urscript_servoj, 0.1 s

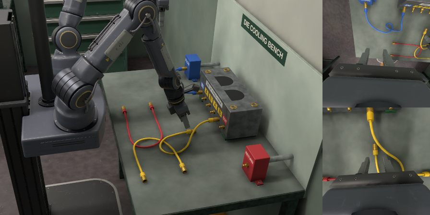R joints -31 56 -26 109 -31 4 42, 497 -103 68, 34 2 -94, 7 -100 1, 40. L joints 7 20 8 82 -23 78 5, 484 299 347, 0 0 -100, 0 -100 0, 40. Torso joints 529. Base. Camera 42 -1366 1034, 22 80 -56, 97 -25 3
servoj([-0.5466, 0.9830, -0.4542, 1.9046, -0.5351, 0.0728, 0.7295]) # right
rq_move(163) # right
servoj([0.1257, 0.3535, 0.1330, 1.4370, -0.4042, 1.3666, 0.0805]) # left
rq_move(163) # left
set_torso([0.529])
set_base([0.000, 0.000, 0.0000])

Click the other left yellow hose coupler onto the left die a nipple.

servoj([-0.5522, 1.0527, -0.4770, 1.8947, -0.5193, 0.0033, 0.7432]) # right
rq_move(189) # right
set_base([0.000, 0.000, -0.0001])
